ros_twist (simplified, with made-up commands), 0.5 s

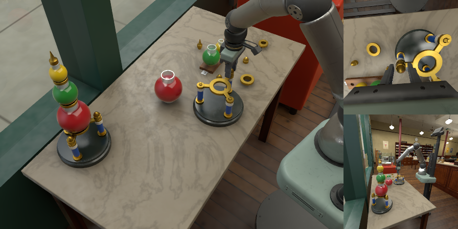R 500 7 139, 0 0 -100, -26 97 0, 35. Base. Camera -106 814 1085, 49 -41 -77, -67 -74 -3

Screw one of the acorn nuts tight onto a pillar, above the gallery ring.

twist: {linear: {x: 0.000, y: -0.001, z: 0.001}, angular: {x: 0.00, y: 0.00, z: 0.98}}
gripper: {position: 0.035}
cmd_vel: {linear: {x: 0.000, y: 0.000}, angular: {z: 0.000}}
